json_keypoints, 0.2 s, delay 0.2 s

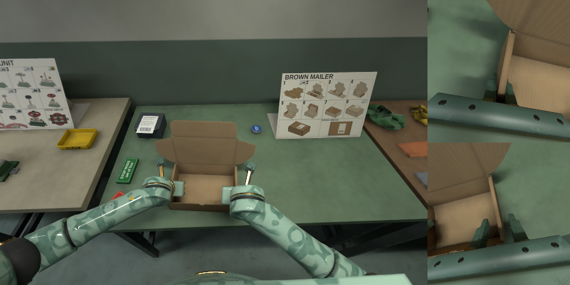R 378 -97 96, 53 -5 -84, -11 -99 0, 40. L 445 134 29, 52 -4 -85, -9 -100 0, 10. Base. Camera 112 -4 671, 65 -3 -76, -4 -100 0
{"right": {"points": [313.8, -90.7, 197.4, 380.8, -67.1, 96.2, 374.5, -126.9, 95.9]}, "left": {"points": [381.6, 139.4, 130.6, 443.2, 119.4, 28.5, 445.9, 149.0, 28.6]}, "base": [0.0, 0.0, 0.000]}

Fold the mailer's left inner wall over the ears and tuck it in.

{"right": {"points": [314.9, -90.3, 197.2, 381.8, -66.8, 95.8, 375.5, -126.5, 95.6]}, "left": {"points": [381.5, 140.7, 115.4, 442.8, 121.9, 13.0, 445.3, 148.9, 13.2]}, "base": [0.1, 0.0, 0.000]}
